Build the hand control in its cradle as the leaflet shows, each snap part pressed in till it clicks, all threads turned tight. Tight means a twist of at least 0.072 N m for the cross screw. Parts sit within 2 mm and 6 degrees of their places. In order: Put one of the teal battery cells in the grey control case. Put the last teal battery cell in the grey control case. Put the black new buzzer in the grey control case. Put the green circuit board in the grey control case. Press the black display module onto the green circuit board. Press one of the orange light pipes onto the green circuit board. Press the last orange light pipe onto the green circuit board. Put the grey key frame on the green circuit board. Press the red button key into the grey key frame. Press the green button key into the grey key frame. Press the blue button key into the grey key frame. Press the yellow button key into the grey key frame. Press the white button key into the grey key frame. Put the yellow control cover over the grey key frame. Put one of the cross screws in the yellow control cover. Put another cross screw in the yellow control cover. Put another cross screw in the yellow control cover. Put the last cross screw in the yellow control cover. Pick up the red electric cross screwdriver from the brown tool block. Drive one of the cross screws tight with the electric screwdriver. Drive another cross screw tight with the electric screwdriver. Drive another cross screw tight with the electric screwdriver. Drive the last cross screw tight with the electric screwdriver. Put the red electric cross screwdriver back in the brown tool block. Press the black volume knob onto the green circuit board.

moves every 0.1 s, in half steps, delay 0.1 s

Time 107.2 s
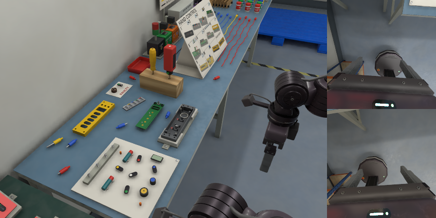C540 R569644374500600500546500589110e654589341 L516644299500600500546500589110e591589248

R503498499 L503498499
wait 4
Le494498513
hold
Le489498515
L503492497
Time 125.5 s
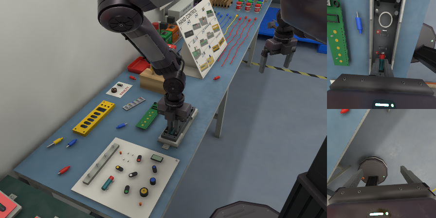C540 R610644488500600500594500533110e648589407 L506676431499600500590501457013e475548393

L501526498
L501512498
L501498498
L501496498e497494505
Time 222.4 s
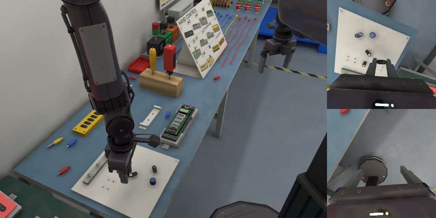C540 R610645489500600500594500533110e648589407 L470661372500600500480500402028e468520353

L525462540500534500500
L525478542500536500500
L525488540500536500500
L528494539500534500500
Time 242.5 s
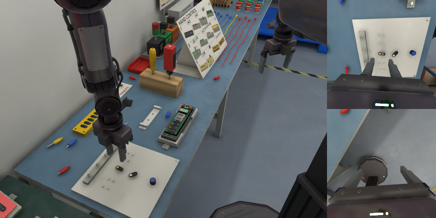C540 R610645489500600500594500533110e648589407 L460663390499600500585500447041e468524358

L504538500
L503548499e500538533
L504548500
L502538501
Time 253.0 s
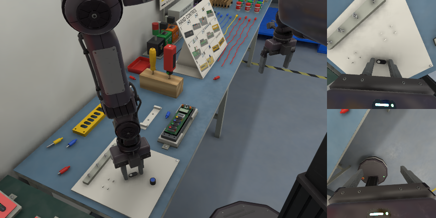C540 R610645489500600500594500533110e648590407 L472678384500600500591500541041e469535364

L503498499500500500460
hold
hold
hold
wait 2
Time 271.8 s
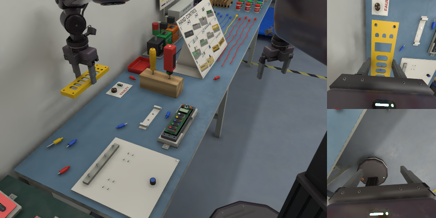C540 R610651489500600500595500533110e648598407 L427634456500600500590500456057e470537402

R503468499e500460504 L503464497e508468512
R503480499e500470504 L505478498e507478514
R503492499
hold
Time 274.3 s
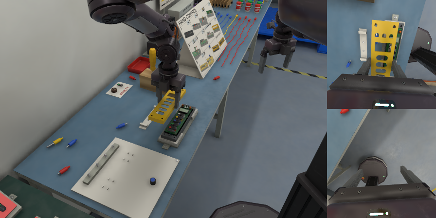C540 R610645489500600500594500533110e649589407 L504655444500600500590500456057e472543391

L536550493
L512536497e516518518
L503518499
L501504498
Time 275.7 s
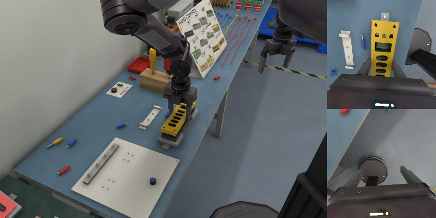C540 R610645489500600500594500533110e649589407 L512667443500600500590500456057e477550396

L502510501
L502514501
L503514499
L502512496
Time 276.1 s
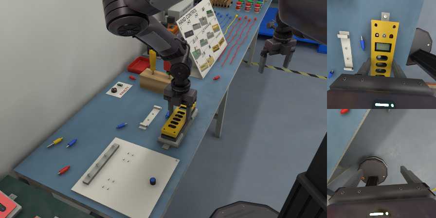C540 R610645489500600500594500533110e649589407 L512670444500600500590500456057e477552396

L503510497
L503506499
hold
L502502501499500502500
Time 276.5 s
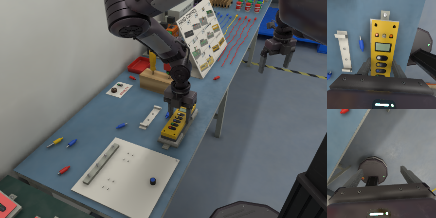C540 R610645489500600500594500533110e649589407 L512672443500600500590500456057e478553397

hold
L501502498
L501502498499500502510
L501502498499500502508
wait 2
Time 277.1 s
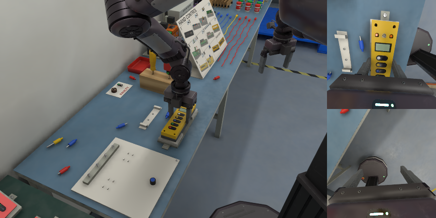C540 R610645489500600500594500533110e649589407 L512672443500600500590500456063e478553397

L503496499
L501482498
L501466498
L497444497
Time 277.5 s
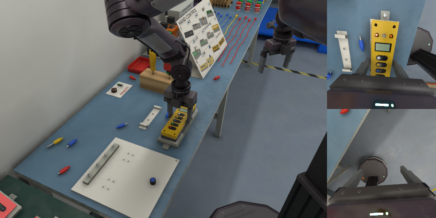C540 R610645489500600500594500533110e649589407 L512671443500600499590500456065e478552397

L490426493
L471422482
L452430471
L434452461
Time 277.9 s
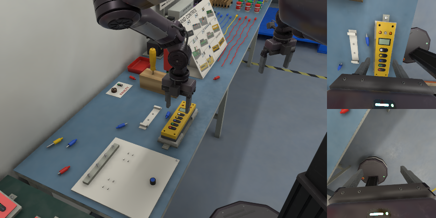C540 R610645489500600500594500533110e649589407 L509656442499600500590500456065e473545391

L423474456e477454445
L417490451e484460449
L416496453e488464448
L416500453
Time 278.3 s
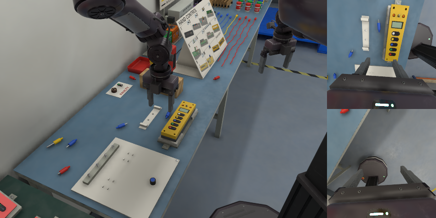C540 R609645489500600500594500533110e649589407 L492649433499600500590500456065e467535379

L416500453
L416498453
L416498453
L418506453
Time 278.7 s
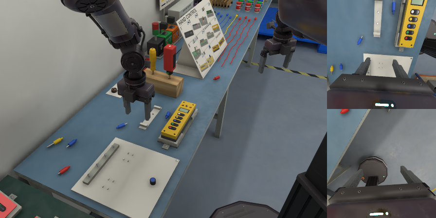C540 R609645489500600500594500533110e649589407 L473650422500600499590500456065e466528369

L422518455
L437538464
R503500499 L455552473
L478548486
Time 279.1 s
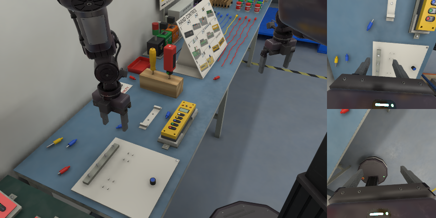C540 R609645489500600500594500533110e648589407 L456654413500600499590500456065e467528366

L492534494
L501516498
hold
hold
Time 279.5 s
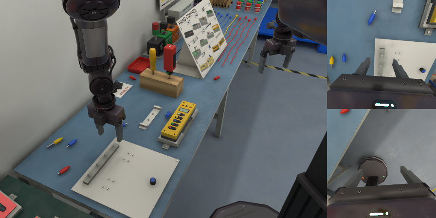C540 R609645489500600500594500533110e649589407 L452663412500600499590500456065e467532369

hold
L501512498502498501460
L503528499502498501460
L504540500500500500460
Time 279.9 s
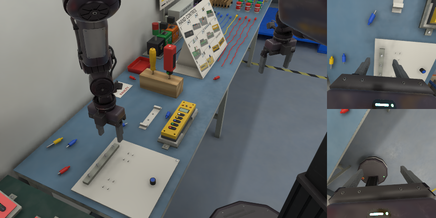C540 R610645489500600500594500533110e649589407 L452664411499600500590500457065e467533370

L504544500e507530532
L504536500500500500467
L503524499
L503512497
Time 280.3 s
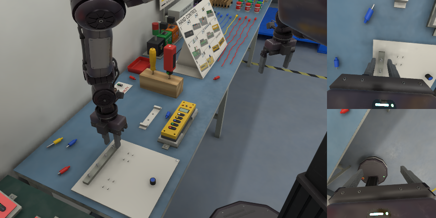C540 R609645489500600500594500533110e649589407 L453674412500600500590500457025e469540375

hold
hold
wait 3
L503498499500500500478
hold
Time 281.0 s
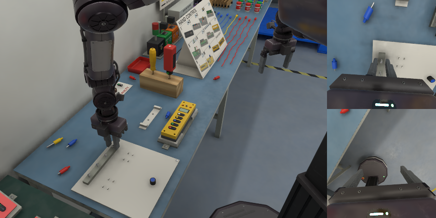C540 R610645489500600500594500533110e649589407 L453675412500600500590500457022e469540376

hold
hold
hold
hold
L501490498
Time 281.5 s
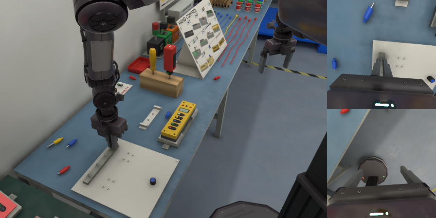C540 R610645489500600500594500533110e649589407 L453675411500600500590500457008e469540376

L501476498
L503456499
L504436500
L516420503
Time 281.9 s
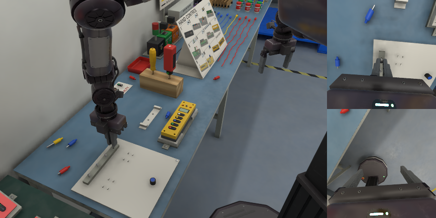C540 R609645489500600500594500533110e649589407 L453670412500600500590500457008e468537373

L536412508
L559426516
L582452522
L597474529
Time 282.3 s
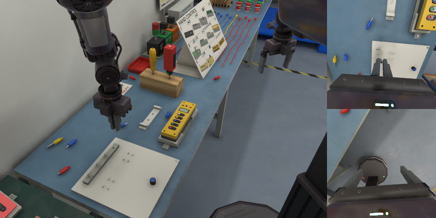C540 R610645489500600500594500533110e649589407 L460653413500600500590500457008e466526364

L603490530
L603502530
L602508527
L590524524e503534550
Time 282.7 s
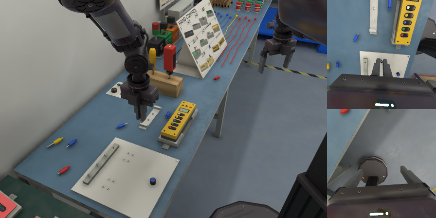C540 R610645489500600500594500533110e648589407 L481650420500600500590500457008e467529367

L574546521e507542552
L548552515e511544543
L522546504e510532527
L505528498
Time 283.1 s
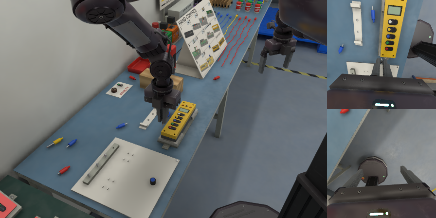C540 R610645489500600500594500533110e649589407 L497658425500600499590500457008e468538377

L502510496
hold
hold
hold
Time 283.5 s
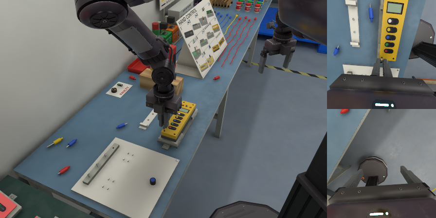C540 R609645489500600500594500533110e649589407 L497662425500600500590500457008e469540379

L504504502
L504510500502502501500
L503510497
L503508497
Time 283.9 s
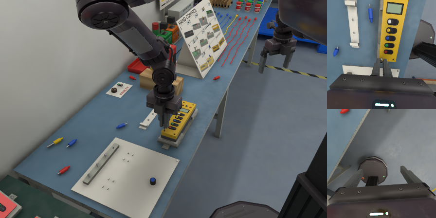C540 R610645489500600500594500533110e649589407 L498664425500600500590500456008e469540379

L503504499
hold
hold
L503506499
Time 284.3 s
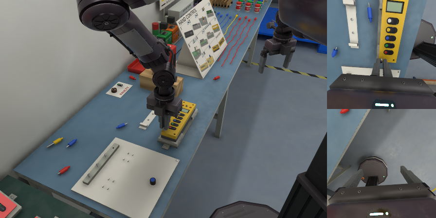C540 R610645489500600500594500533110e649589407 L498665425500600500590501456008e469541379

L503514499
L502516496
L501512498
L503506499
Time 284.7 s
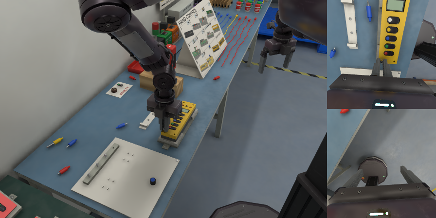C540 R610645489500600500594500533110e649589407 L498668425500600500590500456008e470543380

hold
hold
L503500499500500500514
hold
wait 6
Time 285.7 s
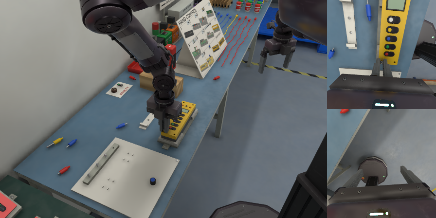C540 R610645489500600500594500533110e649589407 L498668425500600500590500456008e470543381

hold
hold
L503490499
L503476499
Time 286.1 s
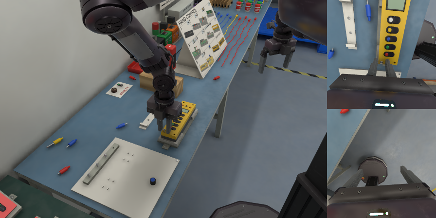C540 R610645489500600500594500533110e649589407 L498668425500600500590500456022e470543380

L493458497
L479440488
L457438478
L436454466
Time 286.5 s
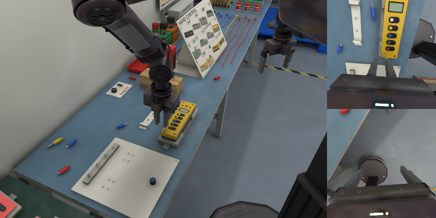C540 R610645489500600500594500533110e649589407 L494658423500600500590500456022e468538376

L422474460
L415488459
L414496458
L412498457
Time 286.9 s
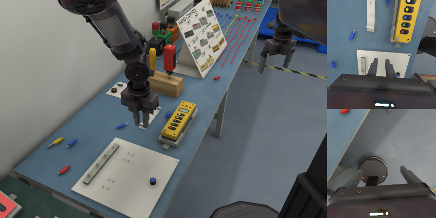C540 R609645489500600500594500533110e649589407 L474653414500600500590500456022e467527364

L413500455
L414504456
L422514460
L432528466
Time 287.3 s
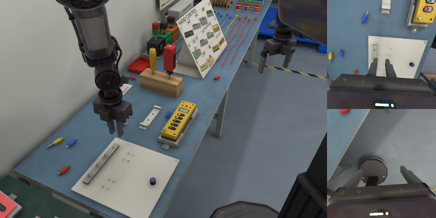C540 R610645489500600500594500533110e649589407 L457654405500600500590500456022e467525361

L452536476
L477534487
L494522495
hold
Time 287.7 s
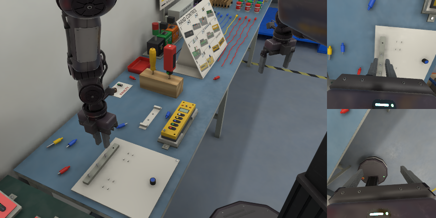C540 R609645489500600500594500533110e648589407 L447662401500600500590500456022e467529364

hold
hold
hold
L504514502e500512515
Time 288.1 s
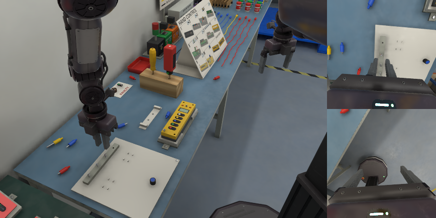C540 R610645489500600500594500533110e648589407 L447662401500600500590500456022e467530364

L504528502e500518529
L504538502e503532528
L504544500e507538523
L506538496e507534523
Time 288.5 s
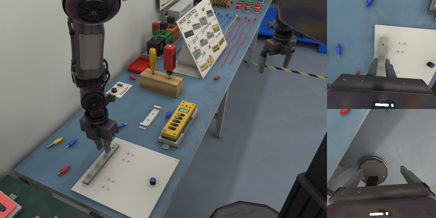C540 R610645489500600500594500533110e648589407 L448670402500600500590500456022e467533368

L503524499
L503512499
hold
hold
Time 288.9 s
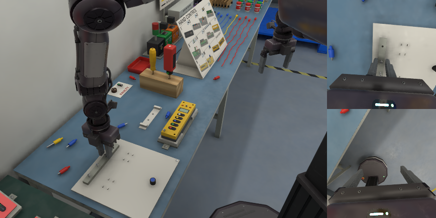C540 R610645489500600500594500533110e649589407 L448675402500600500590500456022e469538372

L501498498500500500478
hold
hold
hold
hold
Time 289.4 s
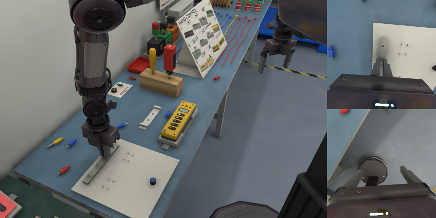C540 R610645489500600500594500533110e649589407 L448675401500600500590500456008e469538372

hold
L503494499
L503482499
L503466499
L504442500
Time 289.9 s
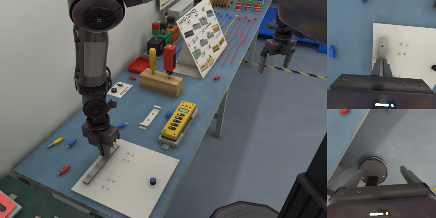C540 R609645489500600500594500533110e649589407 L448673401500600500590500456008e468537371

L510422502
L530414507
L554416516
L577440524
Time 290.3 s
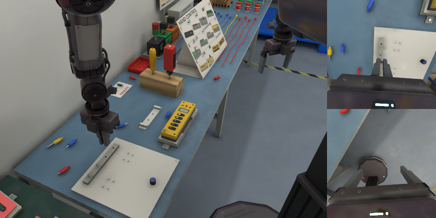C540 R609645489500600500594500533110e649589407 L451658402500600500590500456008e467526362

L594468530
L606488533
L606498533
L606500533
